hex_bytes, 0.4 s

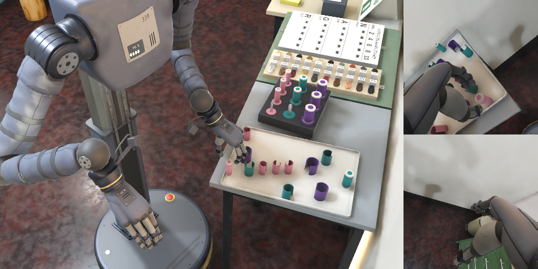R -174 952 617, 0 100 0, 74 0 -67, 96, tips 15 -12 123, 21 106 124, 4 106 125, -13 107 122, -28 104 102. L 60 1138 997, 0 100 0, -89 0 45, 42, tips 15 -18 125, 23 -75 125, 7 -75 125, -10 -40 66, -22 -39 59. Base. Camera 1234, -2 72 69, 100 3 0

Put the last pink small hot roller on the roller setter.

8008008008008008000008008008008008008008008008008008008008008008007F580798E800800800BF48017A880080084880080085E800800800800800800800800800800
